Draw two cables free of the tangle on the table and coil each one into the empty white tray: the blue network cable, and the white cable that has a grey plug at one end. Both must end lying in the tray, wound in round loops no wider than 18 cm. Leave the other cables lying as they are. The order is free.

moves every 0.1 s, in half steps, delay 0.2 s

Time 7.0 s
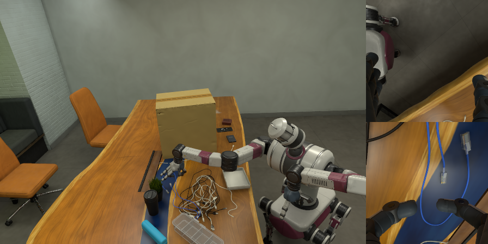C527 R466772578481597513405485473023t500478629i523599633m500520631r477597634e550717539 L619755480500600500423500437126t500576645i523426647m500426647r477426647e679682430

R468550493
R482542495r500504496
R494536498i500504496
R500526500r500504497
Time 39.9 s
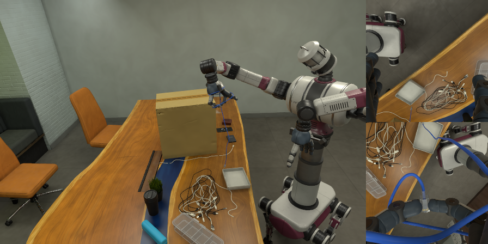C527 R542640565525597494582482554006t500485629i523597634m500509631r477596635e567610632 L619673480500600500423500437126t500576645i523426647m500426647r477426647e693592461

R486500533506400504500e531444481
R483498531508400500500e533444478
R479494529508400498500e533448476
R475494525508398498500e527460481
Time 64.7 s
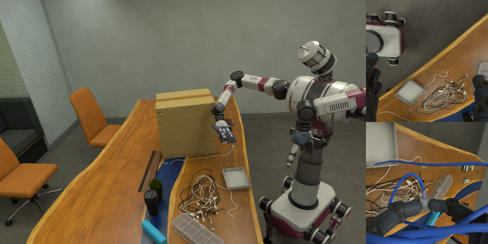C527 R550713583508568427516427434006t500485629i523597634m500509631r477596635e590643684 L619673480500600500423500437126t500576645i523426647m500426647r477426647e693592461

hold
hold
hold
hold
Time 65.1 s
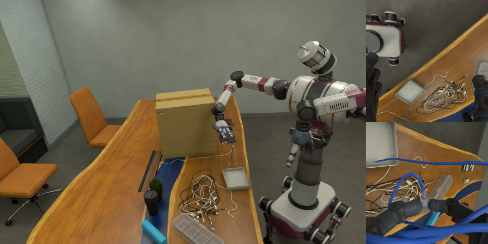C527 R550713583508568427516427434006t500485629i523597634m500509631r477596635e590643684 L619673480500600500423500437126t500576645i523426647m500426647r477426647e693592461

hold
hold
hold
hold
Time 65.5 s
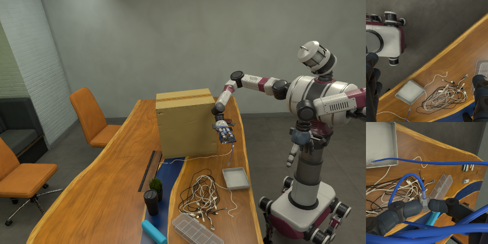C527 R550713583508568427516427434006t500485629i523597634m500509631r477596635e590643684 L619673480500600500423500437126t500576645i523426647m500426647r477426647e693592461

hold
hold
hold
hold
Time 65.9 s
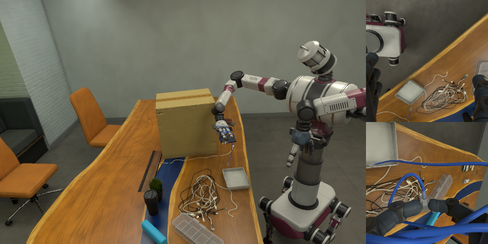C527 R550713583508568427516427434006t500485629i523597634m500509631r477596635e590643684 L619673480500600500423500437126t500576645i523426647m500426647r477426647e693592461

hold
hold
hold
hold
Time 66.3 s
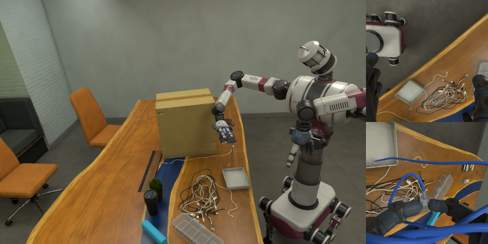C527 R550713583508568427516427434006t500485629i523597634m500509631r477596635e590643684 L619673480500600500423500437126t500576645i523426647m500426647r477426647e693592461

hold
hold
hold
hold
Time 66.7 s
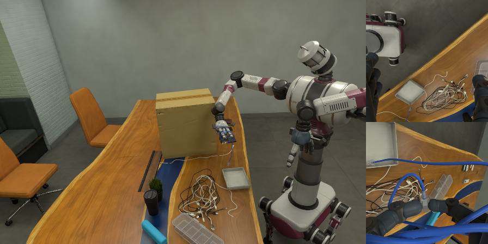C527 R550713583508568427516427434006t500485629i523597634m500509631r477596635e590643684 L619673480500600500423500437126t500576645i523426647m500426647r477426647e693592461

hold
hold
hold
hold
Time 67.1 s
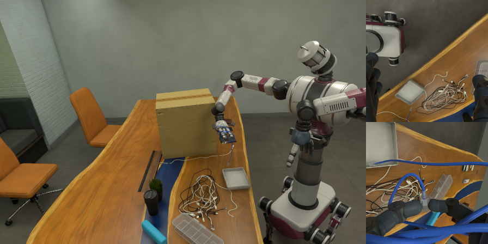C527 R550713583508568427516427434006t500485629i523597634m500509631r477596635e590643684 L619673480500600500423500437126t500576645i523426647m500426647r477426647e693592461

hold
hold
hold
hold
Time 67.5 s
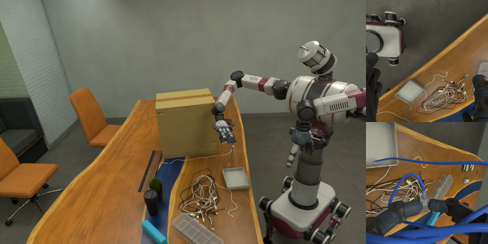C527 R550713583508568427516427434006t500485629i523597634m500509631r477596635e590643684 L619673480500600500423500437126t500576645i523426647m500426647r477426647e693592461

hold
hold
hold
hold
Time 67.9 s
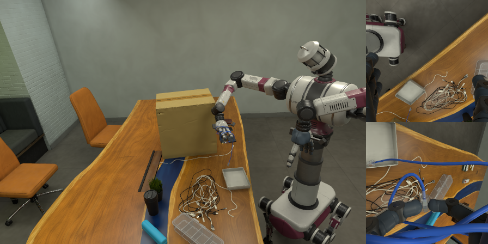C527 R550713583508568427516427434006t500485629i523597634m500509631r477596635e590643684 L619673480500600500423500437126t500576645i523426647m500426647r477426647e693592461

hold
R512512505
R524526507
R534542510
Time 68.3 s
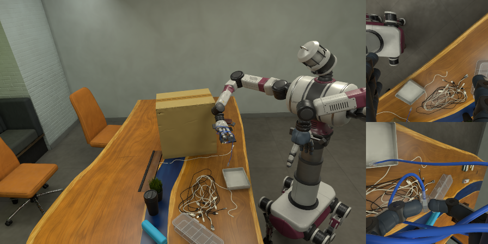C527 R550713583508568427516427434006t500485629i523597634m500509631r477596635e590643684 L619673480500600500423500437126t500576645i523426647m500426647r477426647e693592461

R537554512502500498500
R529564513
R518570511
R508572506
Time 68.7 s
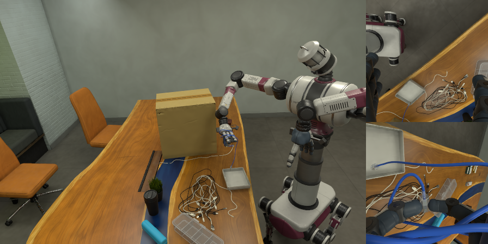C527 R557723585508568428516427433006t500485629i523597634m500509631r477596635e591644685 L619673480500600500423500437126t500576645i523426647m500426647r477426647e693592461

R504570502
R516566497
R532560492
R545554486
